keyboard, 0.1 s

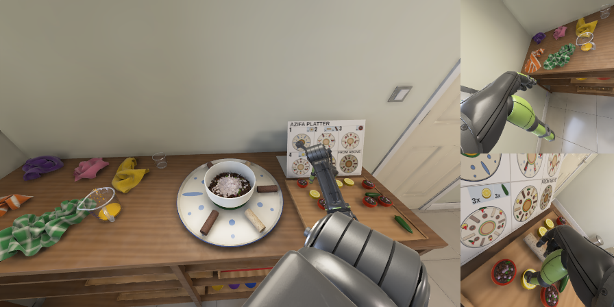R 413 534 506, 2 100 2, 92 -3 38, 37, tips 15 11 124, 15 82 125, 7 43 74, -10 40 66, -22 39 59. L -511 146 -161, 0 100 0, 64 0 -77, 96, tips 15 12 123, 21 -106 124, 4 -106 125, -13 -107 122, -28 -104 102. Base. Head -40 37. Camera 614, 0 60 80, 100 0 0

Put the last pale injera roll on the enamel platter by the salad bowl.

R> d13 w1 e4 x1
